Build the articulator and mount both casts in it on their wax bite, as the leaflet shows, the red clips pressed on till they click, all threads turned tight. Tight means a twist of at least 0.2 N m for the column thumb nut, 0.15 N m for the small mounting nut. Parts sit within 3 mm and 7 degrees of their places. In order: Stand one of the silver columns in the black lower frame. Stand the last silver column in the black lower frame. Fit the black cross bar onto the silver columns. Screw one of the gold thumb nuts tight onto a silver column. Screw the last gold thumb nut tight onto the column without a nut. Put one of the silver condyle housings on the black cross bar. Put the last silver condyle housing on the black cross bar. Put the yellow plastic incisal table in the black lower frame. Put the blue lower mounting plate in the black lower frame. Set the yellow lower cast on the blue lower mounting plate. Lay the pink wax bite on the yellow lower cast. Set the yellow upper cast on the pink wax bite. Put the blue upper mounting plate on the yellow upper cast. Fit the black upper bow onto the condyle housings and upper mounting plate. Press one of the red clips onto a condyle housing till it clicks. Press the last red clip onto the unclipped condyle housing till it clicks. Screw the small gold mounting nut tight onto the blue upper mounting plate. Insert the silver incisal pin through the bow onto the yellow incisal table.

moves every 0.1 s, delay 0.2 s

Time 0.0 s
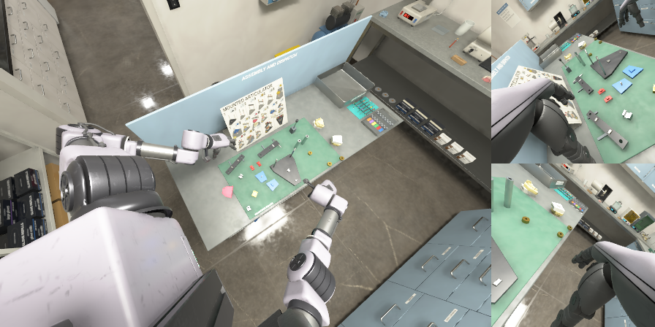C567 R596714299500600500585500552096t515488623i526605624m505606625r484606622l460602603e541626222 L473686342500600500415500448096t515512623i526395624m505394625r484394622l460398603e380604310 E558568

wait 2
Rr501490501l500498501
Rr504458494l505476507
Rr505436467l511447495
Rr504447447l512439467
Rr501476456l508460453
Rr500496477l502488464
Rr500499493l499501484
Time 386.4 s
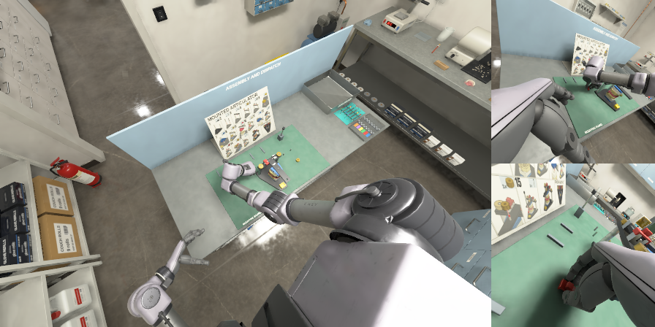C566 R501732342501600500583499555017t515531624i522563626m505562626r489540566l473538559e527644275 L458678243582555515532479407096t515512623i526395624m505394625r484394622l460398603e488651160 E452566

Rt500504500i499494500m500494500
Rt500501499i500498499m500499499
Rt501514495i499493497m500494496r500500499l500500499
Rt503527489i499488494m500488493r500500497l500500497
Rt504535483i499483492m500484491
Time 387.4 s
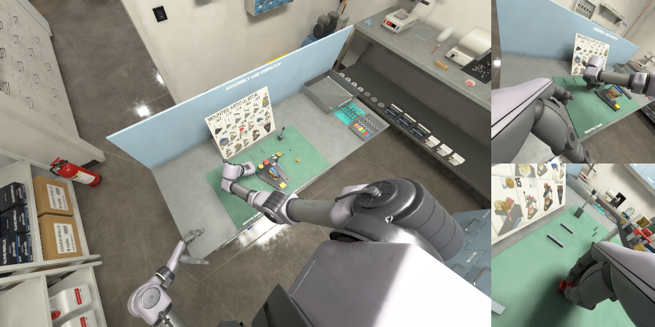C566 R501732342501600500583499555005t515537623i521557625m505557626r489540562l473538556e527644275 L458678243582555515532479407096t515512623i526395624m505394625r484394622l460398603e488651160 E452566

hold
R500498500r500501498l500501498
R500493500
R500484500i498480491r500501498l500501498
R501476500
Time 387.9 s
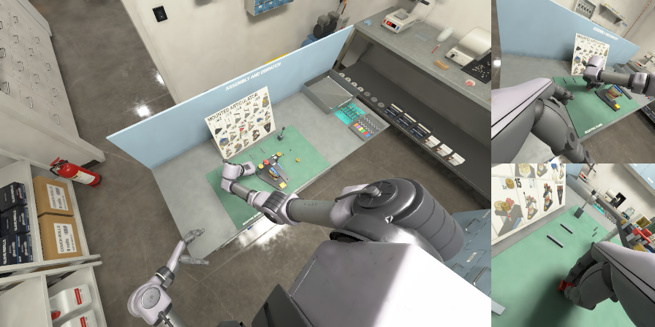C566 R501731342501600500583499555006t515537623i521558626m505557626r488541558l473539553e528644275 L458678243582555515532479407096t515512623i526395624m505394625r484394622l460398603e488651160 E452566

R501467501
R502460501
R503454501
R505450501
R508449502
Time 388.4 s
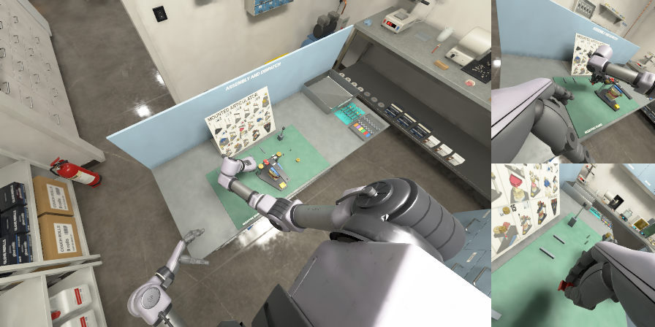C566 R502717342500600500583500555005t514537623i521557626m505557626r488542556l472540551e532647269 L458678243582555515532479407096t515512623i526395624m505394625r484394622l460398603e487651160 E452566

R511449504500498500500
R518454506499497499500t506530486r500501500l500501500
R526466507499495499500
R535479510500494499500
R542492511500493500500
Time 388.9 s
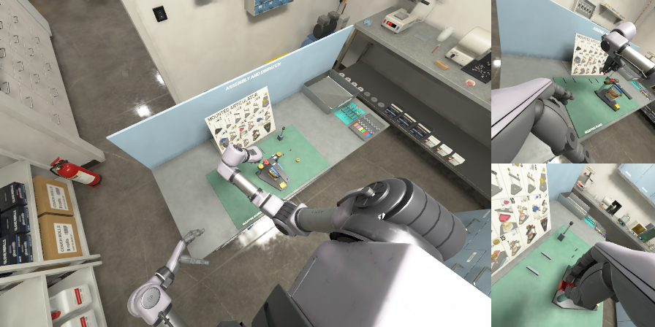C566 R508690344500600500582500558005t514537623i521557626m505557626r488543556l472540551e537649265 L458678243582555515532479407096t515512623i526395624m505394625r484394622l460398603e487651160 E452566

R547499513500493500500
R548501514500493499500
R545505513500494499500
R535512510500495500500
R523516506500497500500
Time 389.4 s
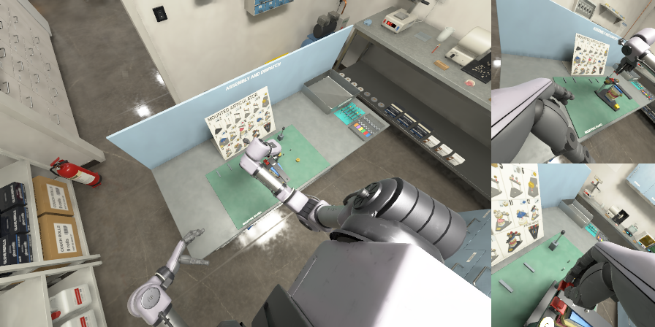C566 R531687350501600500574499568005t515537623i521557626m505556626r488543556l472541551e560651269 L458678243582555515532479407096t515512623i526395624m505394625r484394622l460398603e487651160 E452566

R512516503500498500500
R504513501
R500508500
R500504499
hold
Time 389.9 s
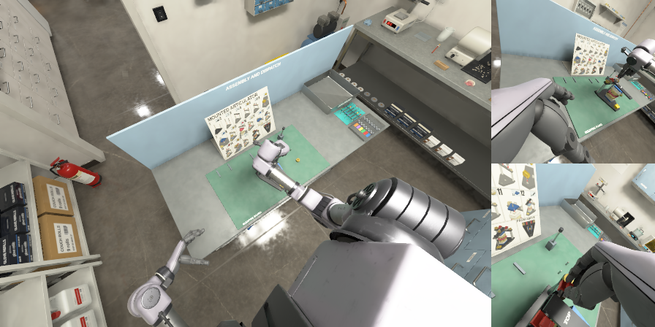C566 R539694352500600500571500571005t515537623i521557626m505556626r488543556l472541551e573650271 L458678243582555515532479408096t515512623i526395624m505394625r484394622l460398603e488651160 E452566

R500501500
hold
hold
R499500500502503497500
R498500499504506494500
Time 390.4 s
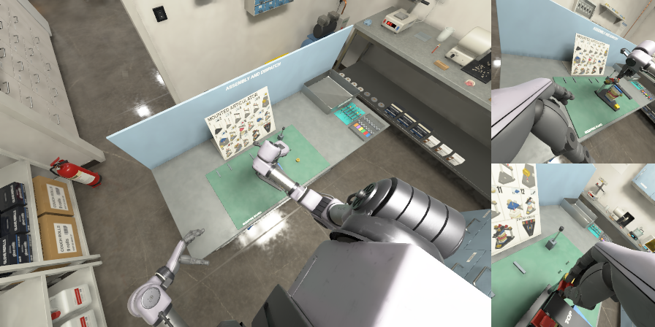C566 R539695352501600500571500571005t515537623i521557626m505556626r488543556l472541551e573650270 L458678243582555515532479407096t515512623i526395624m505394625r484394622l460398603e488651160 E452566

R497500499506508492500
R499500499506509491500
R499500499506509492500
R499501499505508493500t506529486i498480490m500482489
R499501500503505495500
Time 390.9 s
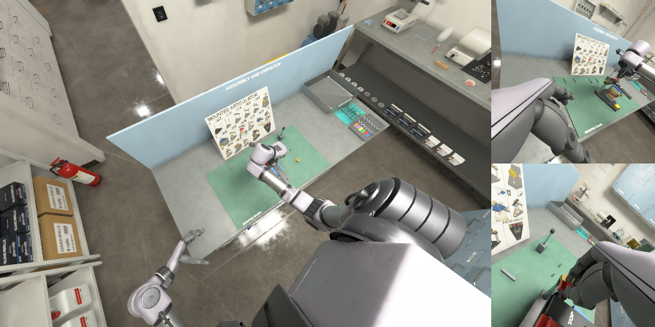C566 R539695352513599507578486561005t515537623i521557626m505556626r488543556l472541551e565651269 L458678243582555515532479407096t515512623i526395624m505394625r484394622l460398603e488651160 E452566

hold
hold
hold
R501501500499498501500
R501503500498498501500
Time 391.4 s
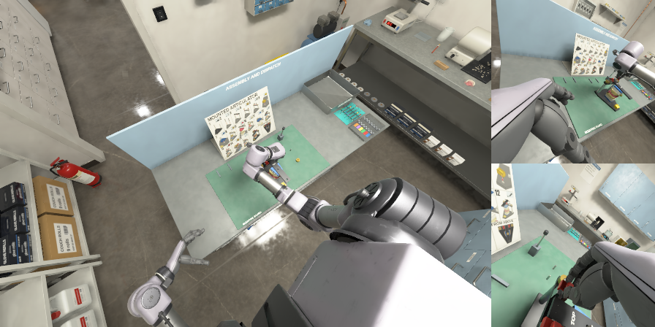C566 R539695352519598510580479556005t516536624i521557625m505556625r488543556l472541551e560651269 L458678243582555515532479407096t515512623i526395624m505394625r484394622l460398603e488651160 E452566

R501504500498498501500
R500505500
R500505500
R500505500
hold
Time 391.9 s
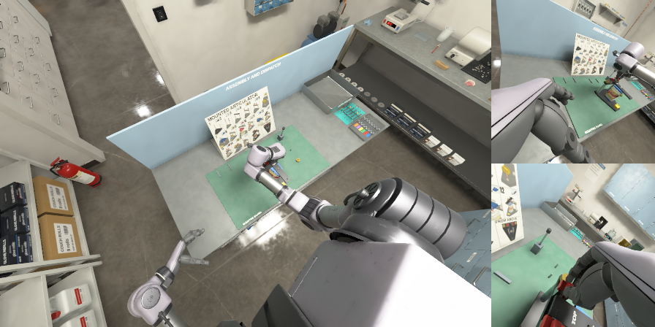C566 R539697352517598508579481558005t516536624i521557625m505556625r488543556l472541551e561651269 L458678243582555515532479407096t515512623i526395624m505394625r484394622l460398603e488651160 E452566

hold
hold
R500503500500499500500
R501505500499498500500
R501507500
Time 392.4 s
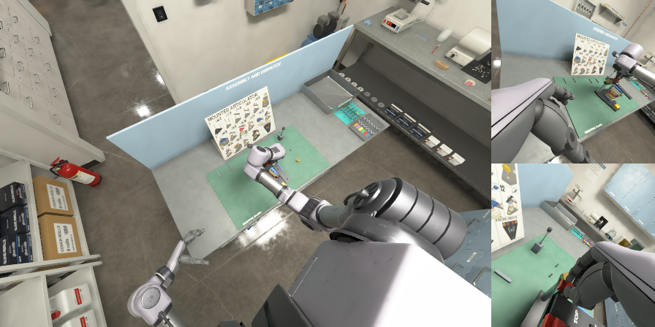C566 R539698352517598508579481558005t516536624i521557625m505556625r488543556l472541551e561651269 L458678243582555515532479407096t515512623i526395624m505394625r484394622l460398603e488651160 E452566

R500509499
R500510499t504530486m500484491
R500511499t504532485i499482493m500484492
hold
hold
hold
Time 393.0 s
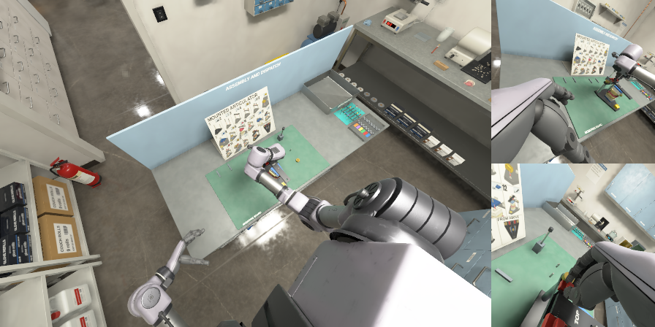C566 R539699353518598508578481560005t515536623i521557625m505556625r488543556l472541551e561651269 L458678243582555515532479407096t515512623i526395624m505394625r484394622l460398603e488651160 E452566

R500508499t503524490i499486494m500488494
R500505499t501509497i500495498m500496498
R500503499t500499500i500501500m500500499
R501500499m500501500
Rt500499500
Rt500499500i500500499m500501500
Rt500497500i500502500m500503500
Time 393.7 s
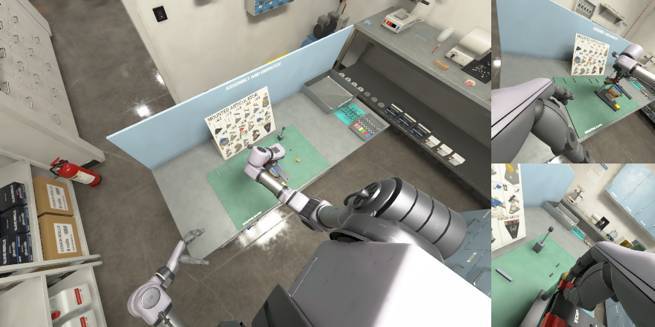C566 R539698352517598508578482560009t515535624i521559626m505558625r488543556l472541551e562651269 L458678243582555515532479407096t515512623i526395624m505394625r484394622l460398603e488651160 E452566

Rt500493500i501508499m500507499r500499503l500499502
R500500500t500491501i501508500m500507500r500499505l501498505
Ri500505500r500499505l501497506
Rt500498501r500499505l500498506
R500495500t500497500i500503500m500504500r500499505
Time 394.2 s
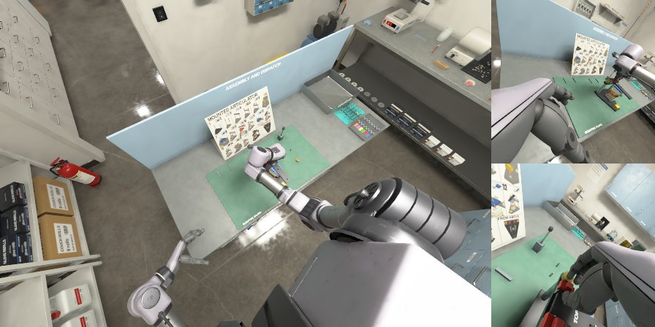C566 R539698352517598508578482560023t515527624i522566625m505565625r488542559l473539554e562651269 L458678243582555515532479407096t515512623i526395624m505394625r484394622l460398603e488651160 E452566

R502489501499499501500t500495500i501506500m500507500r500499504
R511484503499498501500t500491500i501510500m500510500r500499503l500500501
R522482505499496501500t500491500i501509500m500510500
R536486508499494502500t500494500
R547492510499492503500
